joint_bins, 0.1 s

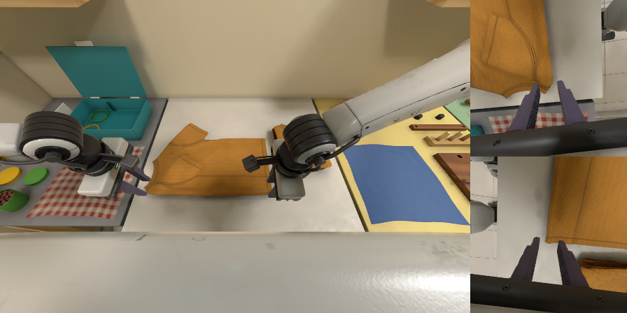R joints 112 28 -124 133 -97 61 13, 316 -111 876, 9 0 -100, 100 -1 9, 34. L joints 100 74 -115 138 -105 75 -25, 321 278 877, 10 0 -100, -100 1 -10, 34. Torso joints 367. Base. Head 0 57. Camera 140 0 1322, 54 0 -84, 0 -100 0

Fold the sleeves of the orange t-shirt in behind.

134 129 128 121 142 128 115 68 131 120 132 118 139 131 124 67 128 128 128 128 128 128
